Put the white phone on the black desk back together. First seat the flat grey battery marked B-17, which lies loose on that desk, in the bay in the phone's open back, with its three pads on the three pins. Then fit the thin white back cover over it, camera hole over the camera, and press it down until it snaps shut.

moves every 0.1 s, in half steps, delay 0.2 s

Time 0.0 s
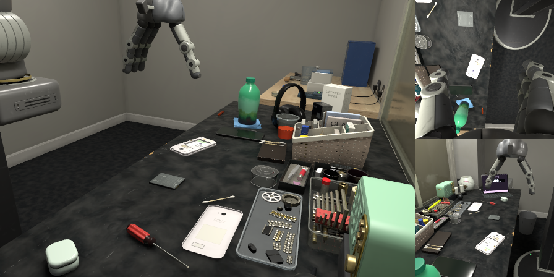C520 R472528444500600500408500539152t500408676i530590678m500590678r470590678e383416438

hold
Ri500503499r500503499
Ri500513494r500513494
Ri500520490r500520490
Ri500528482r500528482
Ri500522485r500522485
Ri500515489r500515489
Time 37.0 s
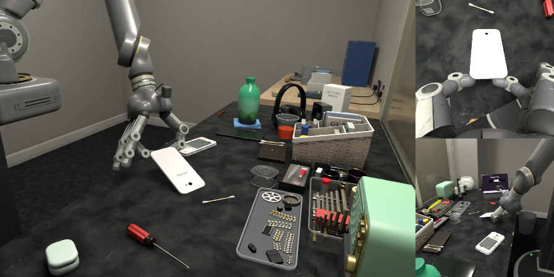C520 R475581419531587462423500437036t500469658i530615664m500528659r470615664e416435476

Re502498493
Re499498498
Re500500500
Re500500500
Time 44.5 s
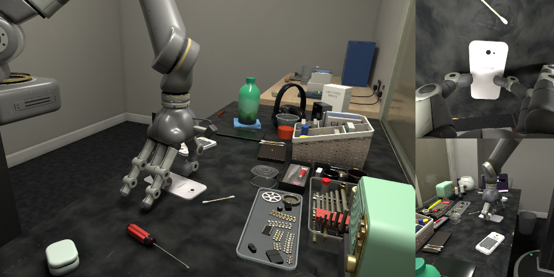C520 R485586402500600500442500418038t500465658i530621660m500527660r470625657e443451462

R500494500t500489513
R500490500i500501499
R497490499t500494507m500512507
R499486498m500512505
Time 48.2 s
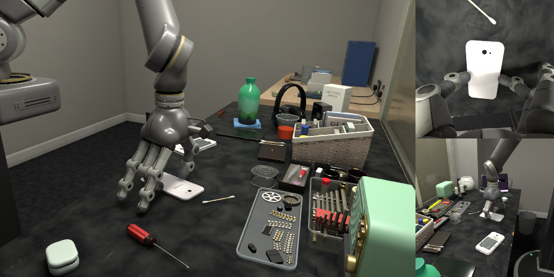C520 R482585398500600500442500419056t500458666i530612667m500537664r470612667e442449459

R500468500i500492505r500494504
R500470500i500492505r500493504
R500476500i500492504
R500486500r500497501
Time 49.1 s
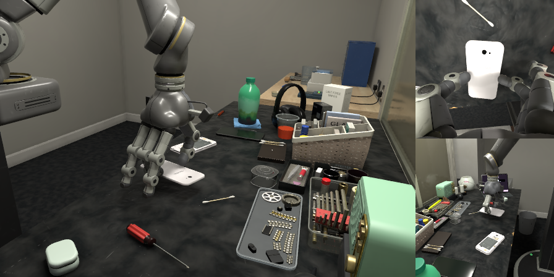C520 R482577398500600500442500419056t500458666i530596676m500537664r470599675e438445461

R501494508500514500500
R503492520500530500500
R505492532502542499500
R507494544501548497500
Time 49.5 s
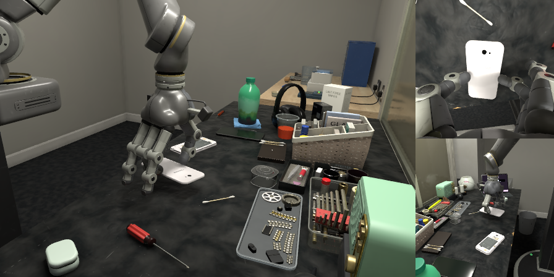C520 R482576400500600500432500426056t500458666i530595676m500537664r470595676e437446464

R508494554501552497500
R509496562499552498500
R511498568500550500500
R511498573502550499500
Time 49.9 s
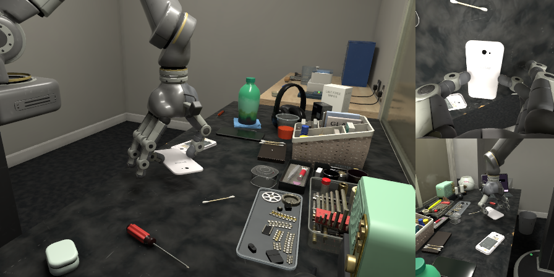C520 R484574410502600501412502453056t500458666i530595676m500537664r470595676e435447472

R512500576501552497500
R513502580499552498500
R513504580499550498500
R513504578501550497500
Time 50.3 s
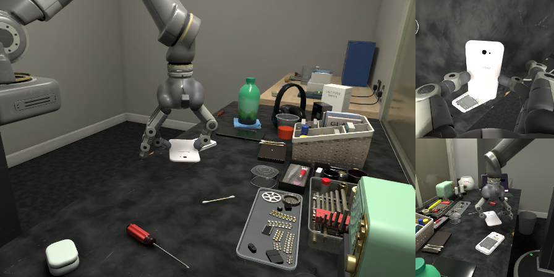C520 R487574426503600500400503491056t500458666i530595676m500537664r470595676e430453488

R512506576501550497500
R511508573499550498500t500508497m500491498
R511512568499552498500
R510512560499550498500
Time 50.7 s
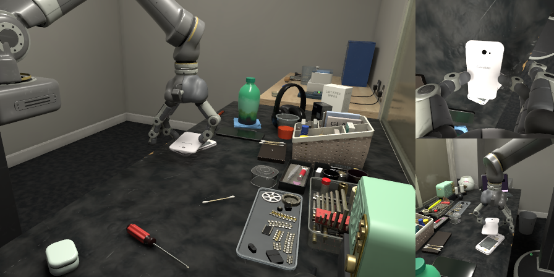C520 R490575444504600498405505530056t500458666i530595676m500537664r470595676e422462504

R508516552500546500500
R506518542499534498500
R504520530499520498500
R502518518
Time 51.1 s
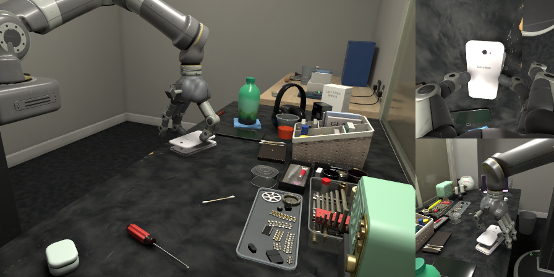C520 R492579457504600495424506564056t500459666i530595676m500538664r470595676e415476517

R502514506
hold
hold
R500500500
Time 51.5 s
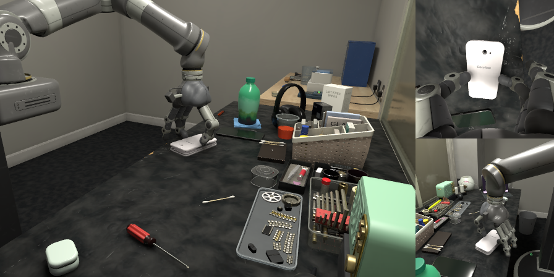C520 R492582460504600495426507567056t500459666i530595676m500538664r470595676e414479518

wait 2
R500500500
R500502500500502500500
R500506500
R500506500
R500506500
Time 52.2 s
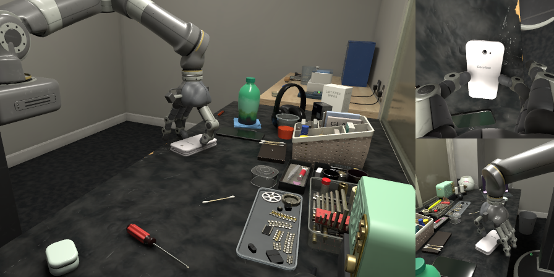C520 R492582460504600495426507567056t500459666i530595676m500538664r470595676e415479518

hold
R500504500
hold
hold
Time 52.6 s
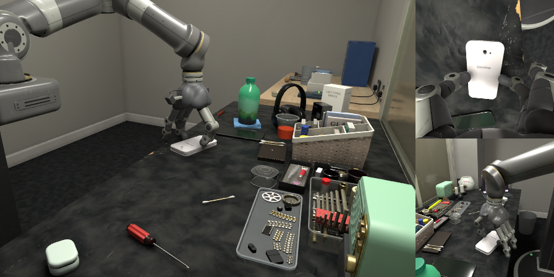C520 R492583460504600496426506567056t500459666i530595676m500538664r470596676e415480518

Rt500506498m500493498
Rt500502499m500497499
Rt500499501m500501501r500500501
Rt500498502m500501502r500500501
Rr500499500
Rt500500501r500501499
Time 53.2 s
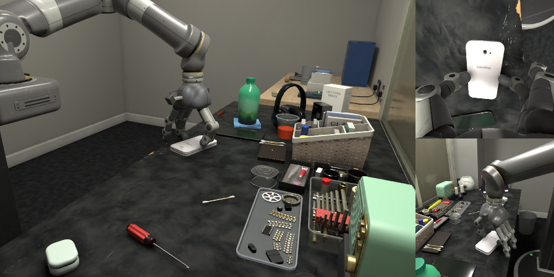C520 R493583460504600496426506567056t500458666i530595676m500538664r470596676e416480518

hold
Rt500500502m500504505r500500499
R498498501t500497505i500514493m500506509r500514492
R498496501t500498505i500517491r500516491
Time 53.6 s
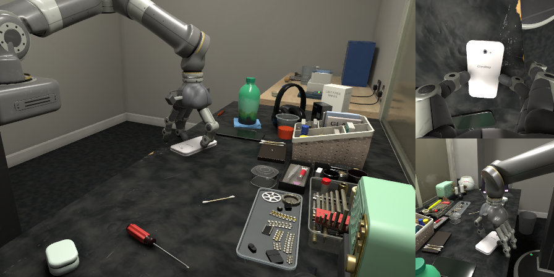C520 R493583460504600496426506567060t500457668i530595676m500540667r470596675e416480518

R500490500i500517490r500525484
R502484499500500500500t500500501i500516489m500499501
R502478499503500503500i500514490
R503476497506500506500t500499500i500511492r500505496
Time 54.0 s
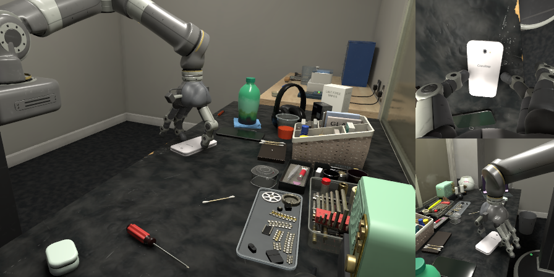C520 R492582460504600495426506567068t500454673i530611667m500545675r470616664e415479518

R505480496506500506500t500499500
R504484499504500505500i500502498
R502490499r500501499
R500496500i500503497
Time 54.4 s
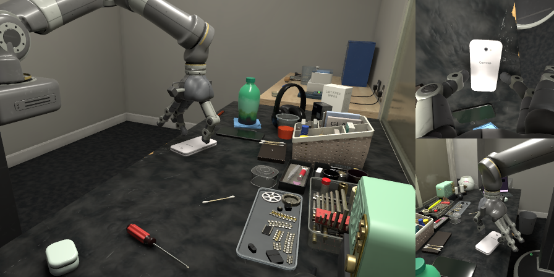C520 R493577459501600499426501567068t500454673i530623659m500545675r470624657e417475515

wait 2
Rt500505502i500499501m500498502r500495504
Rt500525506i500476517m500491507r500478517
Rt500551505i500437530m500479512r500429533
Rt500573494i500406528m500473512r500403529
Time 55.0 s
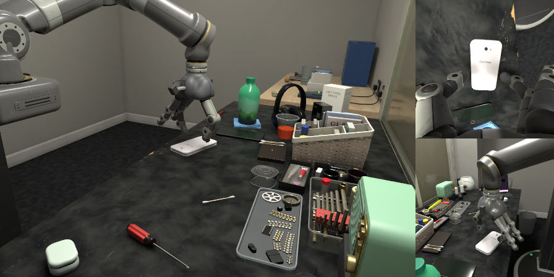C520 R493576459500600499426500567067t500454673i530622660m500544675r470624657e418474514

Rt500574481i500414515m500475507r500409516
Ri500444502m500484502
Rt500532482m500489500
Rt500515490i500478495m500477497r500477494
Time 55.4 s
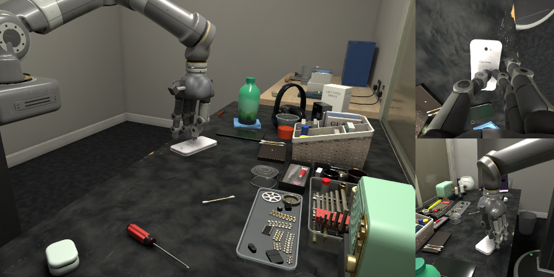C520 R493576459500600499426500567000t500512678i530540692m500528690r470538691e418474514

Rt500512489i500435458m500420460r500437458
Rt500498492i500426385m500403384r500427384
Rt500491490i500482347m500449339r500485345
Rt500492486i500533375m500470337r500534375
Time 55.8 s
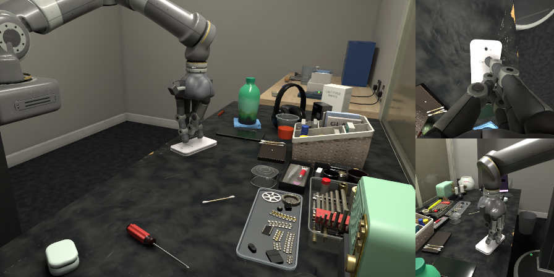C520 R493576459500600499426500567000t500519677i530496683m500532691r470493682e418474514

Rt500502486m500478340r500553437
Rt500504489r500542470
Rt500509491m500493345
Rt500513490m500496347r500542471
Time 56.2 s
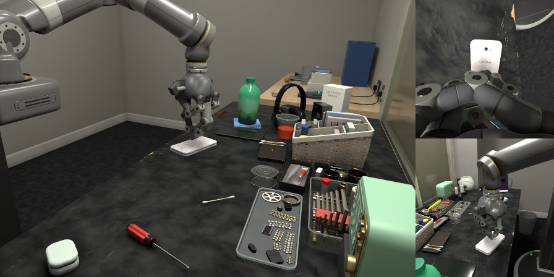C520 R493576459500600499426500567000t500490672i530451556m500502682r470450553e418474514

R498502501t500514491m500499348
R498508501t500513495m500502349
R496514501t500514495m500503350
R494518502t500514496
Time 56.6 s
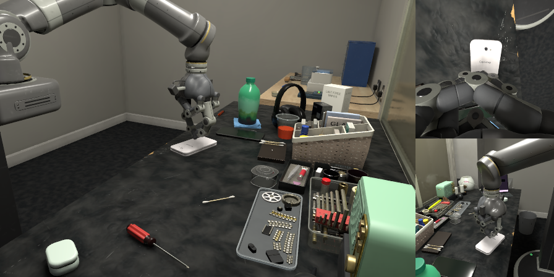C520 R493576459500600499426500567000t500483668i530451556m500496678r470450553e418474514

R494518502t500515496
R498516501t500515497
R500514500t500516496
R500514500t500516497
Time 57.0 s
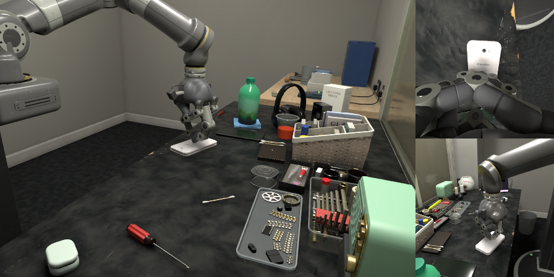C520 R492580460500600499426500567000t500481668i530451556m500494677r470450553e418476515

R500520500
R502524499
R502526499
R502528499m500506352
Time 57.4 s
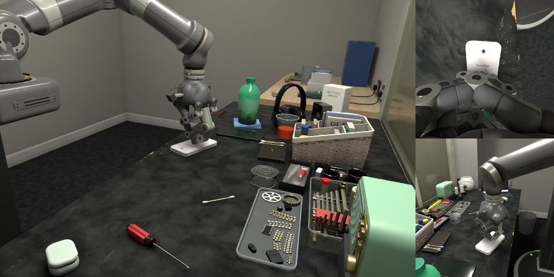C520 R492581460501600499426501567000t500480667i530451556m500493675r470450553e418477516

R502528499
R504528499
hold
Rt500517498
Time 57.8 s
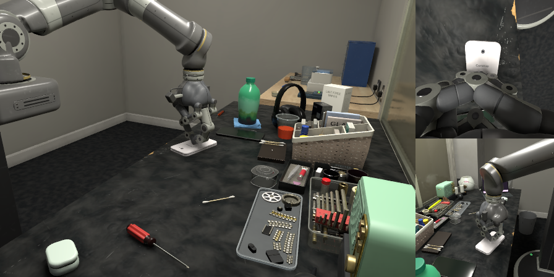C520 R492581460501600499426501567000t500480666i530451556m500493674r470450553e418477516

hold
R504522499
R504514499
R501502497
R501486497m500506353
R499466498
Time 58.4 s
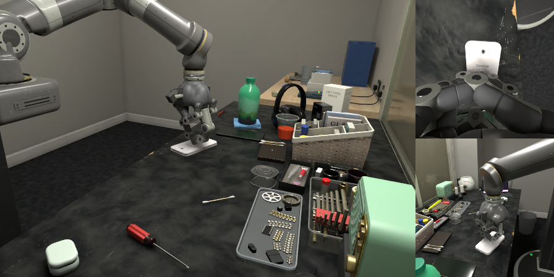C520 R492581460500600499426501567000t500480666i530451556m500494674r470450553e418477516

R493448498
R485440495
R478436493
R473432490
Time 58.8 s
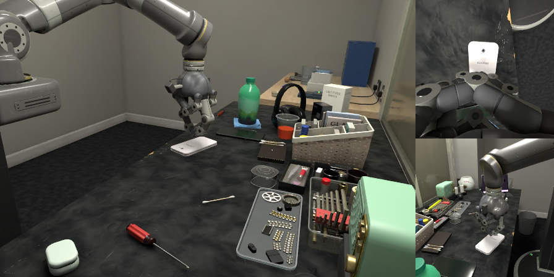C520 R491573459500600499426501567000t500480666i530451556m500494674r470450553e416473515

R473430490501500502500
R478438491
R485452493
R490470495
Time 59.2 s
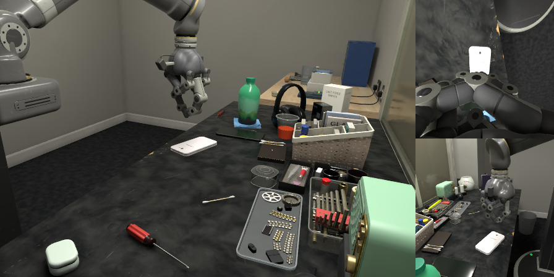C520 R485556457500600500426500567000t500480666i530451556m500494674r470450553e407461512

hold
R500498500
hold
hold
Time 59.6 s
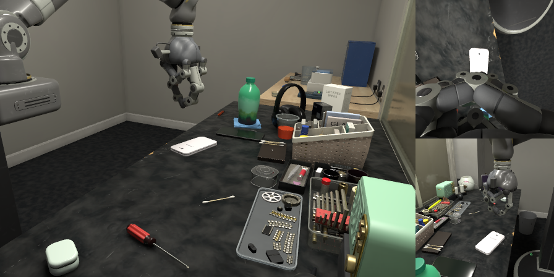C520 R483552456500600500426500567000t500480666i530451556m500494674r470450553e405458511

Rt500510501i500527476m500493358r500530475
Rt500494510i500501509m500462395r500502507
Rt500462517i500502568m500461449r500500564
Rt500431512i500549617m500503497r500542616
Rt500434504i500627614m500577516r500617620
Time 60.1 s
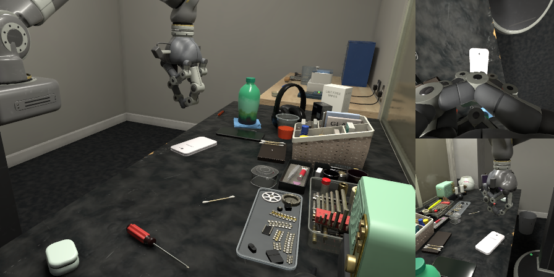C520 R484553457500600500426500567000t500472671i530448569m500488671r470447565e405458511

Rt500454490i500642565m500626535r500635574
Rt500479492i500607513
Rt500491496m500551491r500550495
Rt500498499i500516495m500518494r500526493
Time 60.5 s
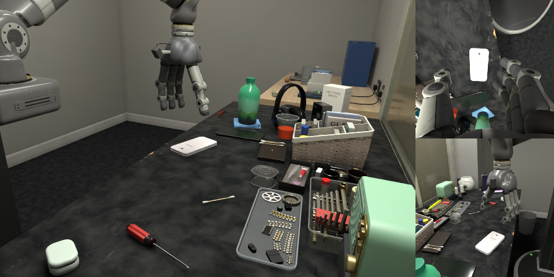C520 R484553457500600500426500567146t500407676i530575683m500576685r470565685e405458511

Rt500502501
hold
Rt500501501m500502499
Rm500502498
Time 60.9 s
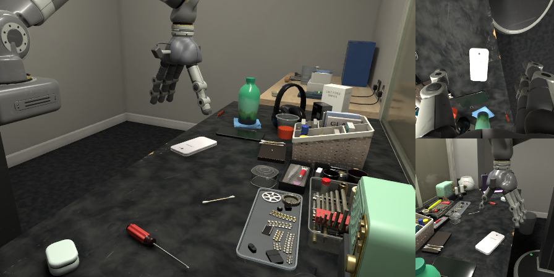C520 R484553457500600500426500567152t500405675i530590678m500594679r470589679e405458511

hold
Rt500502501m500499500
Rm500497501
Rt500501500
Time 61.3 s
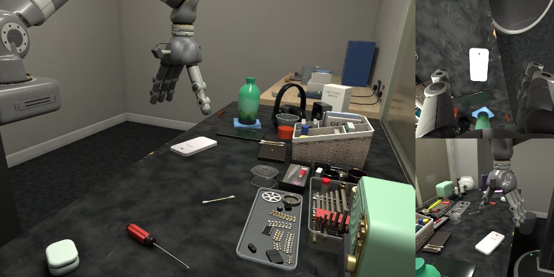C520 R484553457500600500426500567152t500406676i530590678m500594678r470590678e405458511

Rt500501500m500497500
hold
hold
hold
hold
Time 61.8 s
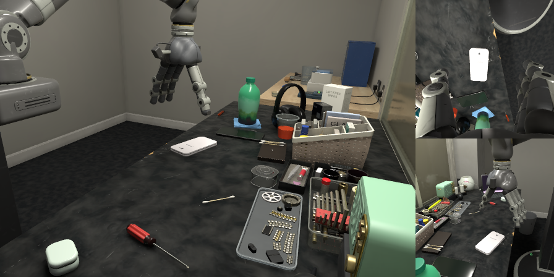C520 R484553457500600500426500567152t500407676i530590678m500590678r470590678e405458511

done
